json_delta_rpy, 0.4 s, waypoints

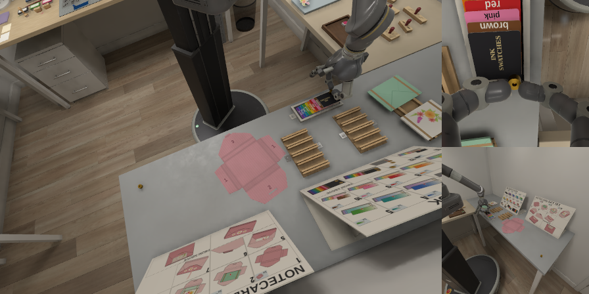R 536 46 842, 0 1 -100, -77 64 0, 7, tips 0 -17 158, 30 104 172, 0 13 160, -30 113 167. Base. Camera 562 -574 1516, -35 26 -90, 81 57 -16

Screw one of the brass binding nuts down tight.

{"arm": {"position": {"x": -0.3, "y": -1.4, "z": -1.1}, "rotation": {"roll": 0.4, "pitch": -0.3, "yaw": 32.9}, "grip": 0.09, "thumb": {"thumb_x": 0.0, "thumb_y": -4.2, "thumb_z": 0.2}, "index": {"index_x": 0.0, "index_y": -0.1, "index_z": 0.1}, "middle": {"middle_x": 0.0, "middle_y": 3.1, "middle_z": 0.0}, "ring": {"ring_x": 0.0, "ring_y": 0.1, "ring_z": -0.1}}, "base": {"forward": 0.2, "left": 0.0, "turn_left": 0.0}}
